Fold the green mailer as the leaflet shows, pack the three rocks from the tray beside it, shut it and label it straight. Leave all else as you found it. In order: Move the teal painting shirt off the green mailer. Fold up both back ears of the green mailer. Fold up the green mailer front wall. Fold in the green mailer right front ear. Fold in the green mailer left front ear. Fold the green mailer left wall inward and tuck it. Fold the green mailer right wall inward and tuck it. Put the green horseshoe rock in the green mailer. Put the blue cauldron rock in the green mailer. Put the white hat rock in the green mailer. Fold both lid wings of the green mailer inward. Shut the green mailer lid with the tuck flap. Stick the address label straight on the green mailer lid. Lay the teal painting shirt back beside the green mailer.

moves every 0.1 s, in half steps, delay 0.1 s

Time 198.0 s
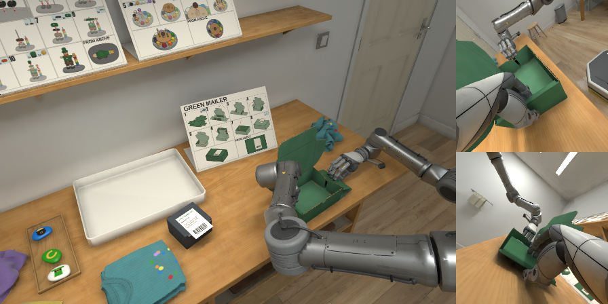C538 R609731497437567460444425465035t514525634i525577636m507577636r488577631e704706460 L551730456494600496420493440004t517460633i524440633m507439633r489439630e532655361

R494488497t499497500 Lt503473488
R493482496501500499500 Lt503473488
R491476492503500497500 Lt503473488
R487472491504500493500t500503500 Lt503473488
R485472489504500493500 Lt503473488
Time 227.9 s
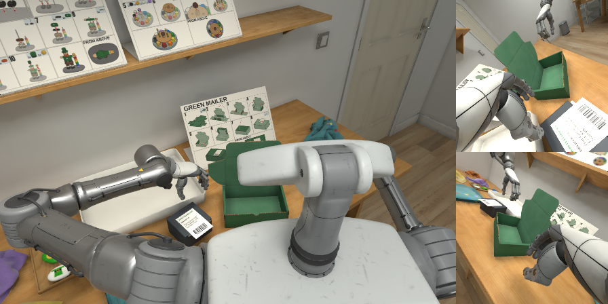C538 R582701454472596501421477557028t515528634i525572635m507574635r489574632e636700370 L464699449507600506421509440069t512492634i525407635m506407635r488406631e385638368

R640496481496550530500i500501500e523518407
R634498480496548528500e514516419
R587498485497532518500
R535500491498514506500
hold
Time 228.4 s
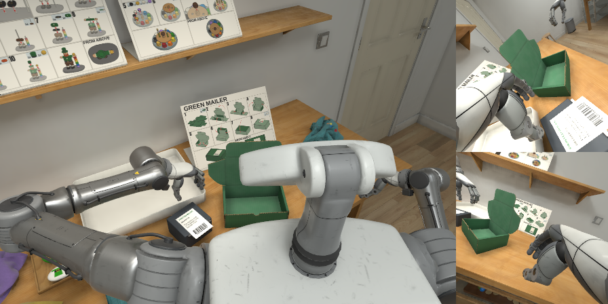C538 R610700450454588512454465581030t515527634i525574635m506573635r489574632e641704348 L463699448507600506422509438069t512492634i525407635m507407635r488406631e383637364

hold
R500498500
hold
L502498498e504516502
Le506544496
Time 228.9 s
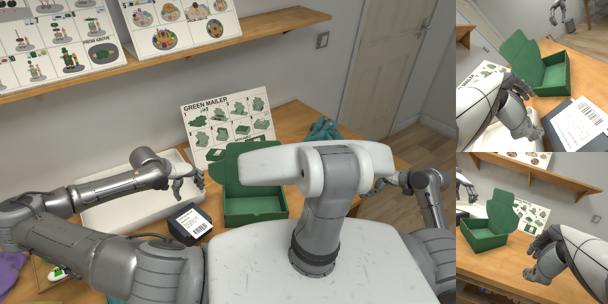C538 R610700451454588511454466582030t515527634i525574635m506573635r489574632e641704348 L462699449507600506422509438069t512492634i525407635m507407635r488406631e383637364

Le511570491
Le517584489
Le521584490
Le529588492
Le537592495
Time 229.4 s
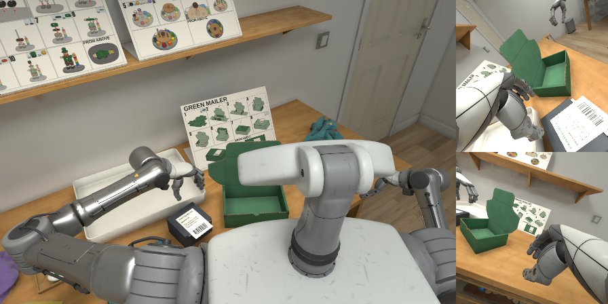C538 R610700451454588511454466582030t515527634i525574635m506573635r489574632e641704348 L462699449507600506422509438069t512492634i525407635m507407635r488406631e386653361

Le544594497
Le548586500
L500498498e534554503
L500498498500500502500
hold
